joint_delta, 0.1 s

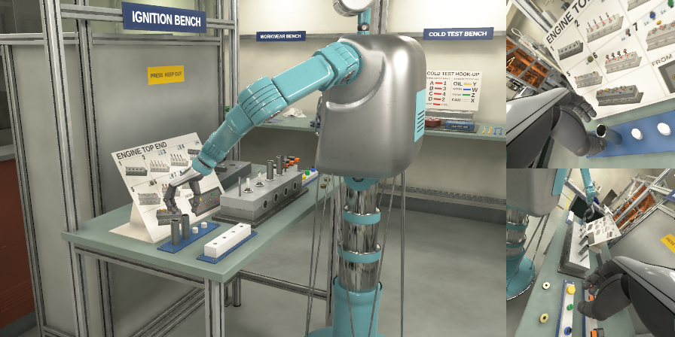R joints -36 56 45 122 97 -82 -52, 268 -400 264, 0 0 -100, 50 87 0, 22, tips 15 28 124, 24 65 126, 7 66 125. L joints 46 73 -81 103 22 -48 88, 425 436 104, 0 0 -100, -91 -42 0, 41, tips 15 -19 125, 24 -75 125, 6 -75 125. Torso joints 450. Base. Camera -393 1513 572, 46 -85 -25, -88 -48 0

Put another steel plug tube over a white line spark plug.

R500500500500500500500499t500500501m500501500 L480476498467475517517501t500500500m500500500 B500500500
